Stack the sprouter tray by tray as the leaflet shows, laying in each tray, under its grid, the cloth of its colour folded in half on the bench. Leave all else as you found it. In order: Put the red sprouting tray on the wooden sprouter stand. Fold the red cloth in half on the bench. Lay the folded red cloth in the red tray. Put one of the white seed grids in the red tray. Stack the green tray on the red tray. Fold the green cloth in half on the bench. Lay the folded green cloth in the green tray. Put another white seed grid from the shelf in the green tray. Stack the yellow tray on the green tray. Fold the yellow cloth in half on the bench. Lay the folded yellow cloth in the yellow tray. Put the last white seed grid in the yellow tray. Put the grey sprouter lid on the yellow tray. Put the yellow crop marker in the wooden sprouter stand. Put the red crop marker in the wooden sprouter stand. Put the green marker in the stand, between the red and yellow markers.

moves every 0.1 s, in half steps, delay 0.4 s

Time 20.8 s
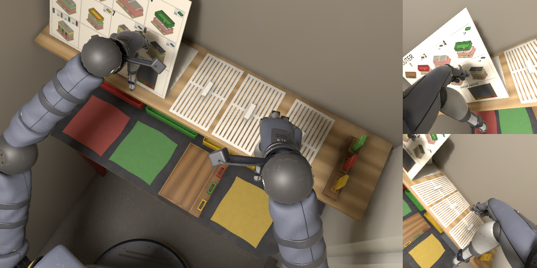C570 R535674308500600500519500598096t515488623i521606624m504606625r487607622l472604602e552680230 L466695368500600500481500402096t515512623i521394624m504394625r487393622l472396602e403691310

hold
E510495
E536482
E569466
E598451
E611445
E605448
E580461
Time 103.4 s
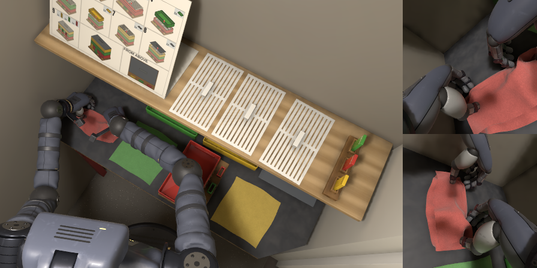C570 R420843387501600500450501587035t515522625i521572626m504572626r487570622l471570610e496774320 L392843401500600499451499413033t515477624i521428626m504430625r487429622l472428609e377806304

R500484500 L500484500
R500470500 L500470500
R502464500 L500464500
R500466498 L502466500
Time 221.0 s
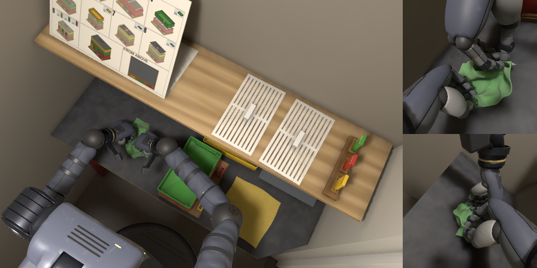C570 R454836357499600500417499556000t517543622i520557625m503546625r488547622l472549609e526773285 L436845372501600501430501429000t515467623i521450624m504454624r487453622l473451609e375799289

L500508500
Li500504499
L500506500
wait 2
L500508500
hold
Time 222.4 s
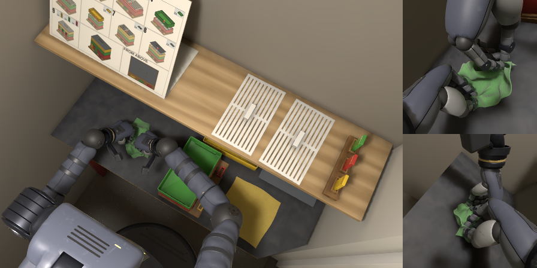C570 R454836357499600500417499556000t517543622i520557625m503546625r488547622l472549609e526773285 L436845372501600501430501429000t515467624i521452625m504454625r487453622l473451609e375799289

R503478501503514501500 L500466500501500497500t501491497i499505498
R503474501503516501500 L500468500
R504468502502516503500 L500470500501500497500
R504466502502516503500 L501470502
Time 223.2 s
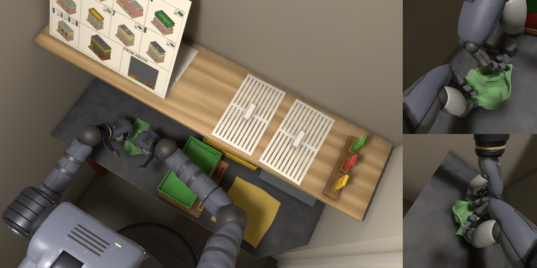C570 R456829357498600502426497567000t517543622i520557625m503546625r488547622l472549609e530773284 L436834372503600502430503429000t515466624i521451625m504454625r487453622l473451609e373798290

R505468504506512506500 L501470502504500495500
R506468506507512505500 L502470503504500495500
R507468505507510505500 L502470503506500494500
R506468506507510505500 L503470505506500494500
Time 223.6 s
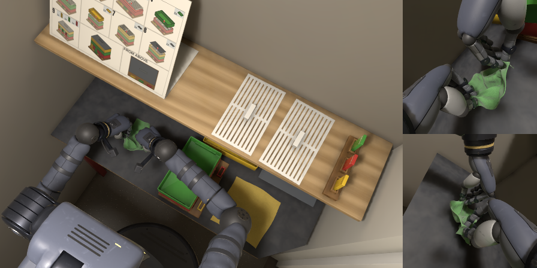C570 R457822358496600505434494575000t517543622i520557625m503546625r488547622l472549609e533773283 L436828372504600504430506429000t515466624i521451625m504454625r487453622l473451609e372798291

R506468506507512505500 L503470505504500495500
R506468506506512503500e508498498 L503470505504500495500e504502502
R507468508506510503500 L503472505506500494500
R508468509507510505500 L504472507506500494500
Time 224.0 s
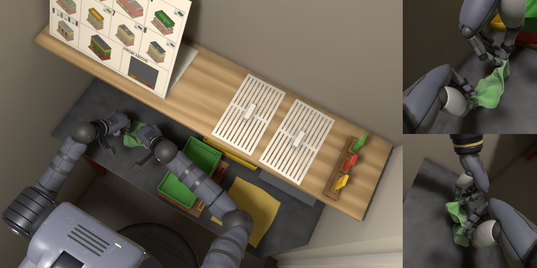C570 R458815359493599511441487579000t517543622i520557625m503546625r488547622l472549609e535774281 L436822373508599508430511429000t515466624i521451625m504454625r487453622l473451609e371797291

R506470510506510506500 L504474507504500495500
R505476509505508504500 L504478507503500498500
R503482505504506502500 L503484505503500498500
R501492502503504501500
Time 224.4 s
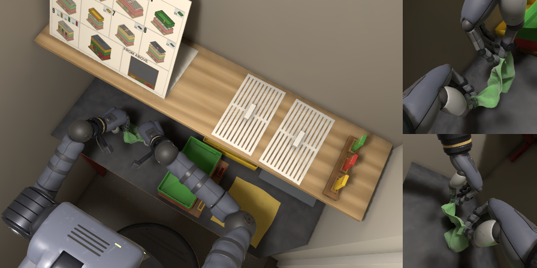C570 R459808361491598516448481583000t517543622i520557625m503546625r488547622l472549609e536774280 L437815374512599511431516430000t515466624i521451625m504454625r487453622l473451609e371797291

hold
hold
hold
hold
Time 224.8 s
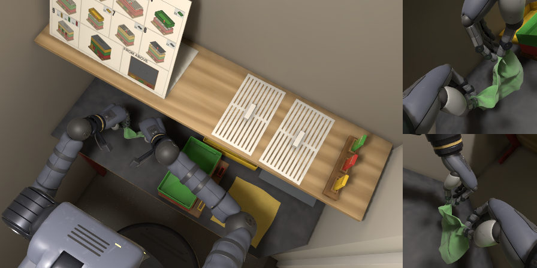C570 R460802363489597521454476585000t517543622i520557625m503546625r488547622l472549609e536774279 L438810376514598514431520430000t515466624i521451625m504453625r487453622l473451609e371797293

hold
hold
L500498500
hold
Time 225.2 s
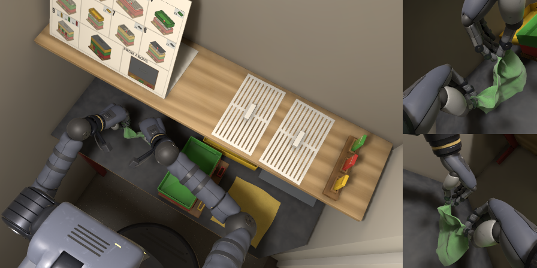C570 R460802363489597521454476586000t517543622i520557625m503546625r488547622l472549609e536774279 L438810376515598514431521431000t515466624i521451625m504453625r487453622l473451609e371797293

hold
hold
R496496498500502500500 L498498501500506500500
R492494493498504501500 L498494504502512499500
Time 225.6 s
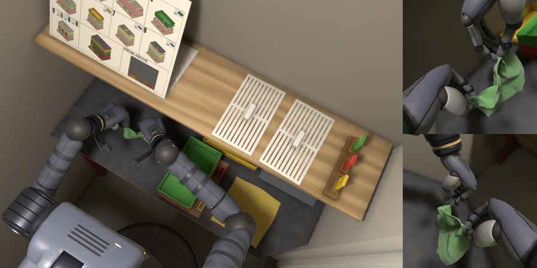C570 R460802363489597521454476586000t517543622i520557625m503546625r488547622l472549609e536774279 L438810376515598514431521430000t515466624i521451625m504453625r487453622l473451609e371797293

R485490490497504499500 L494490506501518497500
R482488489496506498500 L494488506501524497500
R481488488496506498500 L493488508502526499500
R481490488495506499500 L495488507502526499500
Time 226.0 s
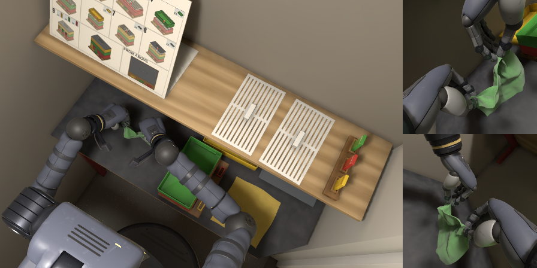C570 R460802363489597521454476586000t517543622i520557625m503546625r488547622l472549609e536774279 L438810376515598514431521431000t515466624i521451625m504453625r487453622l473451609e370797293

R480492489495506499500 L497490506501526497500
R478492490496508498500 L497494506501528497500
R478494490496508498500e483492514 L499498505501528497500
R476498491494508497500e486486520 L500498507501526497500
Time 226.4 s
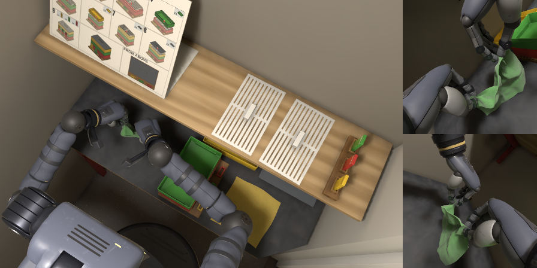C570 R456800361491598519458478588000t517543622i520557625m503546625r488547622l472549609e533775281 L437808377518598513420522444000t515466624i521451625m504454625r487453622l473451609e365793299

R477500492492508498500e483484522 L501498506501526497500
R475500493492508498500e480484521 L501500506502526499500
R475498493492510498500e478482522 L501500506502526499500
R475500493492510498500e476482523 L500500504499526498500
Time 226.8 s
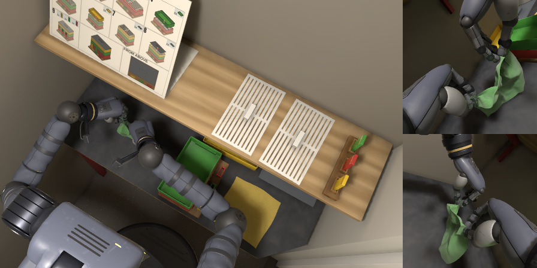C570 R452798358493598516463482591000t517543622i520557625m503545625r488547622l472549609e529774283 L436806378522597509411524461000t515466624i521451625m504454625r487453622l473451609e361789305

R474500494494510497500e475482521 L500500504499526498500
R476498498494510497500e475480521 L502500503500526500500
R479500496492510498500e477480520 L504500502499528498500
R480500498492508498500e479480519 L505500501499528498500
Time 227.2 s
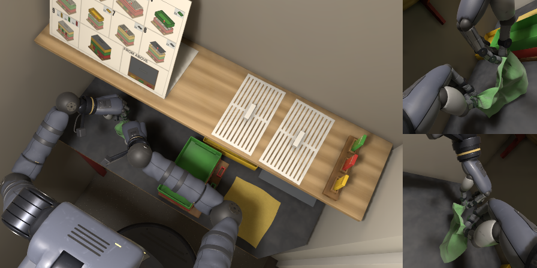C570 R447798356496599511468488594000t517543622i520557625m503545625r488547622l472549609e525771288 L437806380525597506405525480000t516466624i521451625m504454625r487453622l473451609e361786311

R480502498492508498500e478482517 L508500502501526497500
R481502499495508499500e479482515 L510502501501524497500
R484500500495508499500e485482513 L509502499500520500500
R489500502e488484511 L506500499500516500500
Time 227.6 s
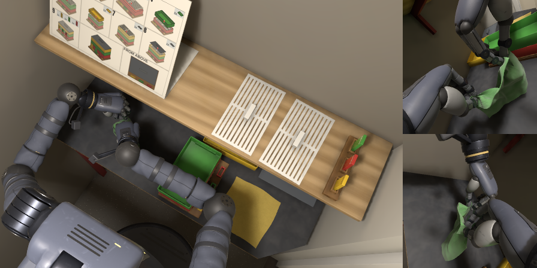C570 R442798356498600507474493596000t517543622i520557625m503545624r488547622l472549609e520767292 L437806380526597501403526496000t516466624i521451625m504454625r487453622l473451609e363784318

Re497490506 L503500501
hold
L502500499500500500500
hold
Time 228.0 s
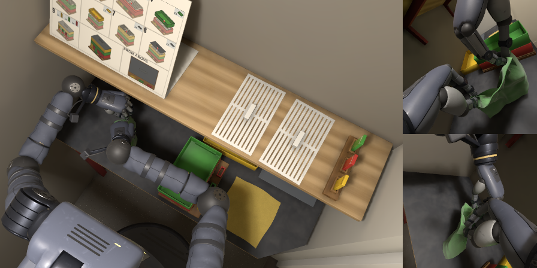C570 R438799355500600501481499598000t517543622i520557625m503545624r488547622l472549609e515763296 L439807380527596495405528516000t516466624i521451625m504454625r487453622l473451609e366783323

hold
R500500500500502500500
hold
hold
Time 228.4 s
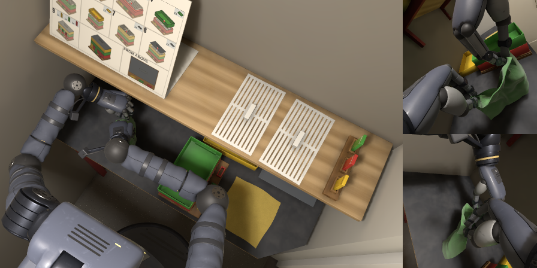C570 R437799355500600500482500598000t517543622i520557625m503545624r488547622l472549609e515762297 L439807381527596494406528520000t516466624i521451625m504454625r487453622l473451609e367782324

hold
hold
hold
hold
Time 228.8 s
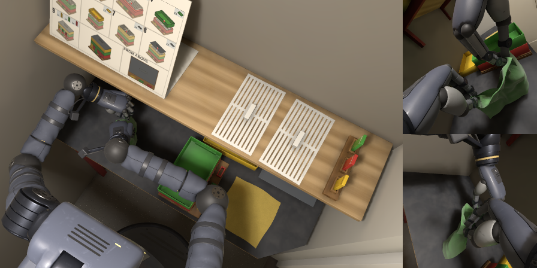C570 R437799355500600500482500598000t517543622i520557625m503545624r488547622l472549609e515762297 L440807381527596494406528520000t516466624i521451625m504454625r487453622l473451609e367782325

hold
hold
hold
hold
R495502499e498494504 L497502499
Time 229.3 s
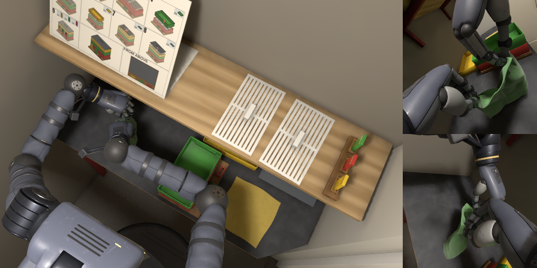C570 R437799355500600500482500598000t517543622i520557625m503545624r488547622l472549609e515762297 L440807380527596494406528520000t516466624i521451625m504454625r487453622l473451609e367782324

R488504500e493486508 L495504499501500502500
R479506500e488480511 L493506500
R476508502e481486511 L491508501499500503500
R476514502 L491512501500500504500
R479516503 L496514500
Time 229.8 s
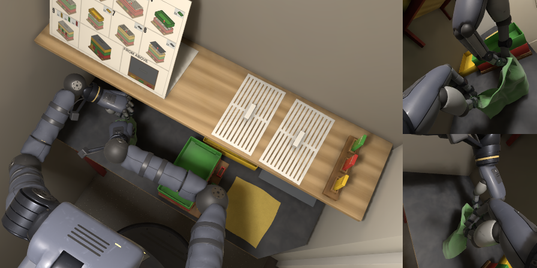C570 R437799355500600500483500598000t517543622i520557625m503545624r488547622l472549609e514761297 L439807380527596494406528520000t516466624i521451625m504454625r487453622l473451609e367782324

R493518500 L503516501503500505500
R509520499 L509518499501500506500
R522516499 L516516500501500506500
R528512500 L519514501500500504500
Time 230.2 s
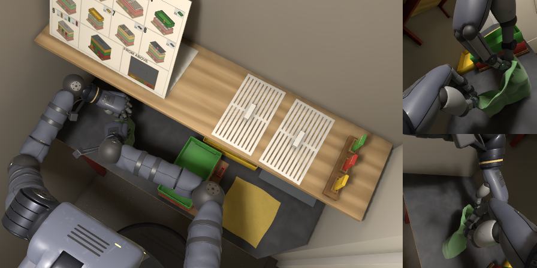C570 R432801356500600500482500598000t517543622i520557625m503545624r488547622l472549609e511759299 L437809380525597494405526520000t516466624i521451625m504454625r487453622l473451609e366782324

R528512500 L519510501500500504500
R526512501 L519510501502500503500
R528510500 L520510502502500503500
R528510500 L520508502
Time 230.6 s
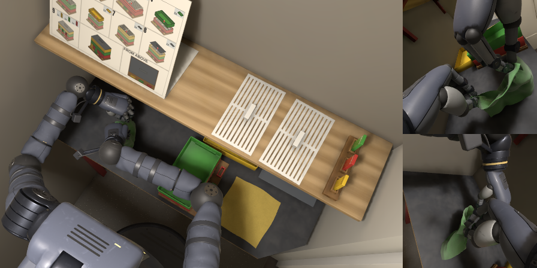C570 R432804356500600500482500598000t517543622i520557625m503545624r488547622l472549609e511761298 L438812381522597495405522520000t516466624i521451625m504454625r487453622l473451609e368783324

R529510502498500501500 L519508501501500502500
R529510502 L519508501502500503500
R526510501 L520508502
R526510501e522498494 L520508502499500503500
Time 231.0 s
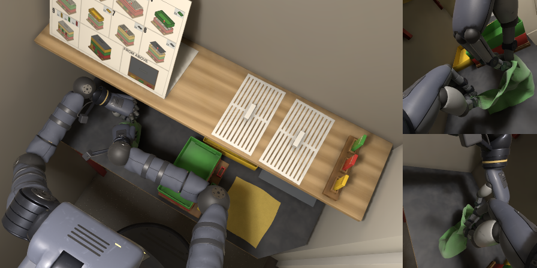C570 R439807356500600500482500598000t517543622i520557625m503545624r488547622l472549609e516762296 L443815381519598496404519520000t516466624i521451625m504454625r487453622l473451609e371784326

R529508502 L520508502499500503500
R529506502 L520508502
R529508502 L520506502501500502500
R527506503 L520506502502500503500
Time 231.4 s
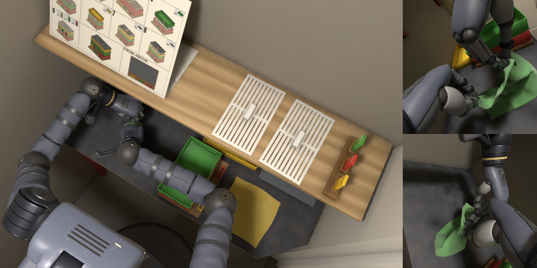C570 R444809356499600500482500598000t517543622i520557625m503545624r488547622l472549609e521763294 L446817381517599497404517520000t516466624i521451625m504454625r487453622l473451609e374784327

R523504503 L517504502
R517502502 L513502502
R509502499
hold
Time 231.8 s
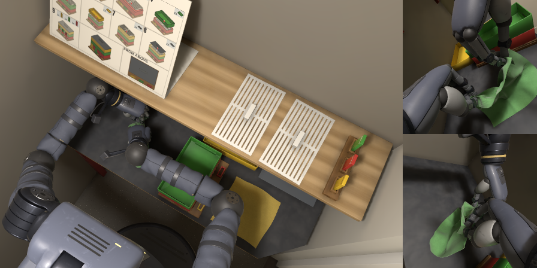C570 R451811357499600500483500598000t517543622i520557625m503545624r488547622l472549609e526763293 L451819382515599497403515520000t516466624i521451625m504454625r487453622l473451609e377785328

hold
R500500500
hold
L501500502
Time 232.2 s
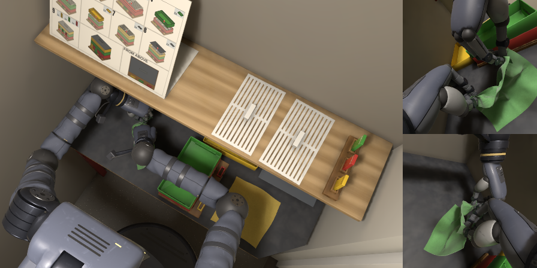C570 R454812357499600500482500598000t517543622i520557625m503545624r488547622l472549609e529763291 L454819383514599497403514520000t516466624i521451625m504454625r487453622l473451609e379785329

R506502503 L504504502499500503500
R513506506502498499500 L510508506499498503500
R519510510 L517512509500498504500
R525514511500496500500 L520516511500496504500
R527516510500494500500 L520518511502496503500
R525516511500494500500 L521520509503496505500
